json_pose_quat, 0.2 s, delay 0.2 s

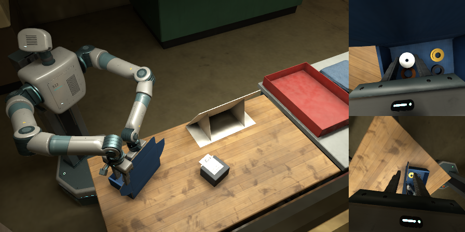R 753 -239 261, -2 0 -100, -100 -2 2, 44. L 692 -37 28, 26 1 -97, 2 -100 0, 53. Base. Camera 1310 -591 1348, -39 54 -74, 83 56 -3
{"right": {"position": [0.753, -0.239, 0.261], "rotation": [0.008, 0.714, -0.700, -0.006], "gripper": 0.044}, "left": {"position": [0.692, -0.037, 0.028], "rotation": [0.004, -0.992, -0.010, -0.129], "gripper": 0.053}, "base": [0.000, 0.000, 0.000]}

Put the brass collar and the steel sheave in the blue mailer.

{"left": {"position": [0.691, -0.036, 0.021], "rotation": [0.000, -0.992, -0.010, -0.129], "gripper": 0.071}}
